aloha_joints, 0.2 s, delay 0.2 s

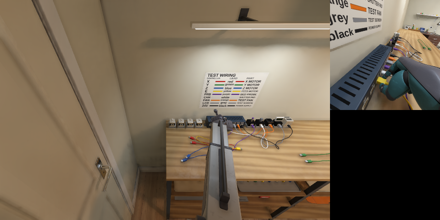R joints 35 77 187 -39 -44 102, 655 -514 895, 48 -14 -87, -28 -96 0, 0, tips 14 37 121, 17 63 122, 7 33 70, -8 29 64, -17 31 56. Torso joints 714. Base. Camera 33 144 1704, 74 -23 -64, -30 -95 0
[0.617, 1.339, 0.187, -0.682, -0.770, 1.775, 0.00, 0.014, 0.037, 0.121, 0.017, 0.063, 0.122, 0.007, 0.033, 0.070, -0.008, 0.029, 0.064, -0.017, 0.031, 0.056, 0.714, 0.000, 0.000, 0.000]

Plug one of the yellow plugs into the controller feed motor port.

[0.621, 1.357, 0.176, -0.671, -0.783, 1.763, 0.00, 0.013, 0.035, 0.121, 0.015, 0.064, 0.123, 0.007, 0.033, 0.070, -0.007, 0.029, 0.064, -0.016, 0.031, 0.056, 0.714, 0.000, 0.000, 0.000]
